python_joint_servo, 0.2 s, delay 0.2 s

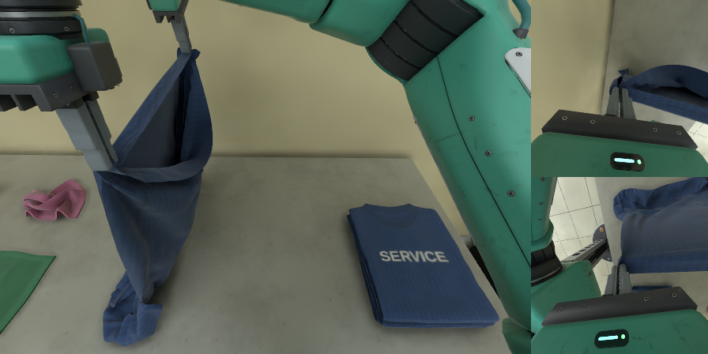R joints 115 -9 -73 86 124 -101 13, 339 188 1312, -18 0 -98, 98 0 -18, 2. L joints 115 27 -93 70 99 -96 -48, 721 182 1313, 23 0 -97, -97 0 -23, 4. Torso joints 697. Base. Head 0 46. Camera 136 3 1489, 69 0 -72, 0 -100 0
right.servo_j([2.006, -0.152, -1.281, 1.506, 2.170, -1.757, 0.232])
right.gripper.move(0.002)
left.servo_j([2.013, 0.472, -1.626, 1.214, 1.726, -1.669, -0.830])
left.gripper.move(0.004)
torso.move(0.697)
base.move(0.000, 0.000, 0.000)
head.move(-0.002, 0.799)

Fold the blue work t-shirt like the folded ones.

right.servo_j([2.006, -0.151, -1.283, 1.508, 2.172, -1.753, 0.232])
left.servo_j([2.013, 0.475, -1.625, 1.219, 1.722, -1.663, -0.828])
left.gripper.move(0.003)
